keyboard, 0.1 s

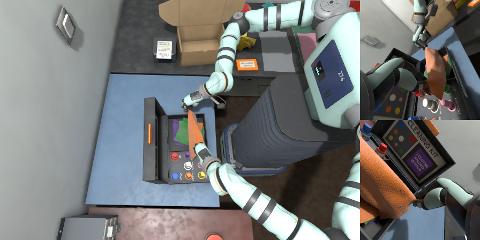R 45 771 375, -17 99 -3, -96 -17 -21, 0, tips 11 34 105, 19 41 105, 5 37 105. L 87 736 174, -9 99 15, 50 17 -85, 0, tips 11 -31 104, 18 -40 105, 4 -34 103. Base. Camera 870, 2 92 39, 100 -2 0

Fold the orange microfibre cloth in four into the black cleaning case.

R> a1 f1 s1
